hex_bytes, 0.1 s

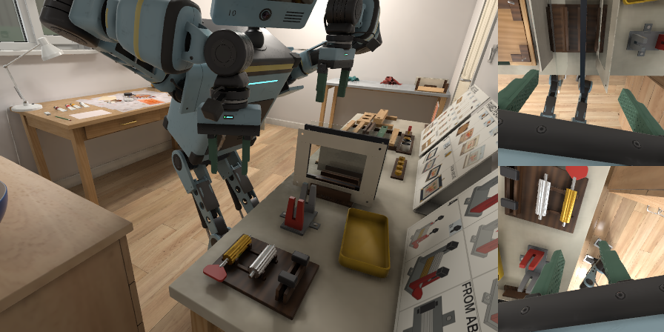R -32 228 490, 0 100 0, -100 0 2, 48. L 234 133 781, 0 100 0, -69 0 -72, 110. Base. Camera 421, 1 42 91, 100 -3 0

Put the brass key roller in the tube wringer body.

8717C88FE7F27EB992902800800800800800800000800800800
